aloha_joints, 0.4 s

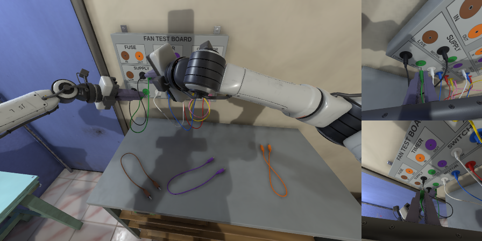R joints 87 20 -74 107 -145 62 129, 582 99 333, 77 54 -33, -6 -47 -88, 11. L joints 77 53 -78 83 -64 31 27, 683 185 206, 63 -66 -41, -6 -57 82, 11. Torso joints 305. Base. Head 0 40. Camera 155 0 504, 77 0 -64, 0 -100 0
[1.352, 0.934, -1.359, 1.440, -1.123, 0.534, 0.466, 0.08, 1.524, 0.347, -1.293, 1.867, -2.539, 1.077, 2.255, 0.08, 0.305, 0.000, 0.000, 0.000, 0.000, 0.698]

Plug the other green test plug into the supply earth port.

[1.351, 0.887, -1.349, 1.376, -1.114, 0.541, 0.450, 0.00, 1.524, 0.347, -1.293, 1.867, -2.538, 1.077, 2.256, 0.00, 0.305, 0.000, 0.000, 0.000, 0.000, 0.698]
